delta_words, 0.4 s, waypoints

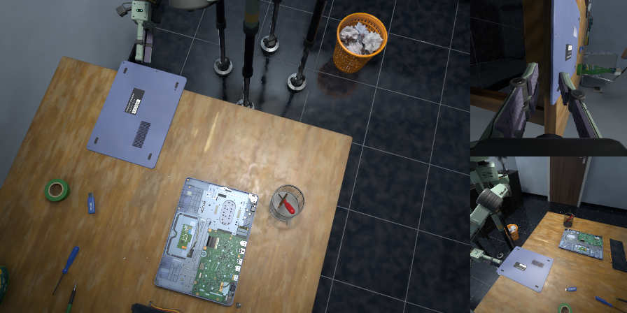R -281 1060 604, -10 35 -93, -10 -93 -34, 28. Camera 1067, 0 97 26, 100 0 0

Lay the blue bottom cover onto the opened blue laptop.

R left 7 up 2 near 27 tipaway 0
